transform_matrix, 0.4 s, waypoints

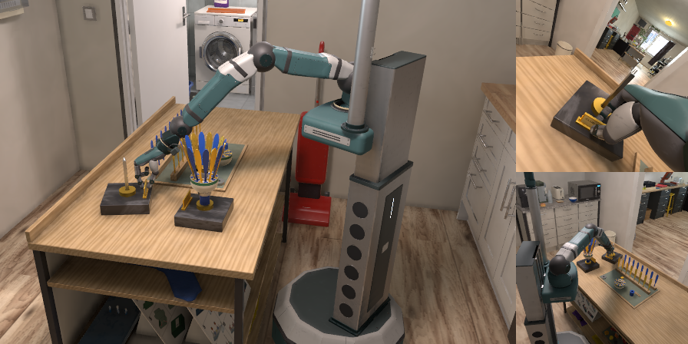R 478 608 73, -7 16 -98, 74 67 6, 1, tips 16 34 124, 16 56 125, 6 45 63. Base. Camera -770 1526 882, 57 -69 -45, -76 -64 3
matrix: -0.664 0.744 -0.072 0.478 0.728 0.666 0.163 0.608 0.169 0.055 -0.984 0.073; gripper: 0.001; thumb: 0.016 0.034 0.124; index: 0.016 0.056 0.125; middle: 0.006 0.045 0.063
base: 0.000 0.000 0.000

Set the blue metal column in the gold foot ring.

matrix: -0.665 0.744 -0.073 0.478 0.728 0.666 0.164 0.608 0.170 0.056 -0.984 0.079; gripper: 0.006; thumb: 0.016 0.032 0.124; index: 0.015 0.063 0.125; middle: 0.006 0.044 0.071
